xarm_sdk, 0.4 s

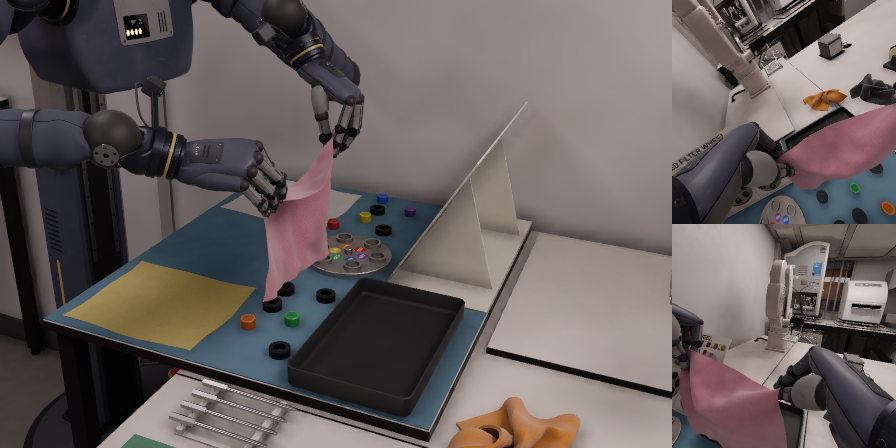R 551 -187 285, 21 66 -72, 89 18 42, 0, tips 13 44 125, 22 52 126, 4 51 126, -13 47 122, -28 49 109. L 514 10 285, 2 -14 -99, -98 -19 0, 0, tips 16 -42 126, 23 -53 126, 4 -49 127, -13 -47 121, -27 -49 110. Base. Camera 1152 -938 670, -50 76 -41, 83 56 2
right.set_servo_cartesian([550.8, -186.9, 284.7, 149.6, -33.6, 119.3])
right.set_gripper_position(0)
right.move_thumb(13.2, 43.9, 125.1)
right.move_index(21.5, 52.2, 126.2)
right.move_middle(4.0, 51.4, 125.8)
right.move_ring(-12.6, 47.1, 122.0)
right.move_little(-28.0, 49.2, 109.0)
left.set_servo_cartesian([513.5, 10.3, 285.3, 179.8, -7.9, -79.2])
left.set_gripper_position(0)
left.move_thumb(16.3, -41.7, 125.9)
left.move_index(22.5, -52.6, 126.4)
left.move_middle(4.2, -48.9, 126.7)
left.move_ring(-12.6, -47.2, 121.2)
left.move_little(-27.1, -49.4, 109.6)
base.move(0.0, 0.0, 0.0)

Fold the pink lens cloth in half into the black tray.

right.set_servo_cartesian([566.2, -183.8, 279.1, 149.7, -33.6, 118.8])
right.move_thumb(16.1, 58.6, 120.2)
right.move_index(20.0, 43.8, 122.9)
right.move_middle(4.1, 47.3, 124.1)
right.move_little(-27.9, 49.2, 109.0)
left.set_servo_cartesian([529.1, 14.5, 285.0, 179.8, -7.9, -79.2])
left.move_thumb(16.0, -56.6, 121.0)
left.move_index(20.7, -42.5, 123.3)
left.move_middle(4.6, -43.5, 123.9)
left.move_little(-27.0, -49.3, 109.6)
